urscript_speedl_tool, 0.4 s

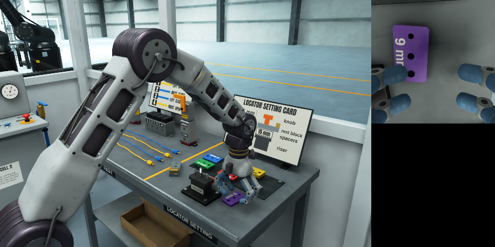R 151 547 797, 0 100 -1, 68 0 -73, 53, tips 18 -34 134, 18 34 134, -18 34 134, -18 -34 134. Base. Camera 588, -1 34 94, 100 3 0

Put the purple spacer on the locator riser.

speedl(in_tool([0.011, -0.009, 0.001, 0.00, 0.00, 0.02]), a=5)
rq_move(148)
set_thumb([0.000, 0.000, 0.000])
set_index([0.000, 0.000, 0.000])
set_middle([0.000, 0.000, 0.000])
set_ring([0.000, 0.000, 0.000])
set_base([0.000, 0.000, 0.000])
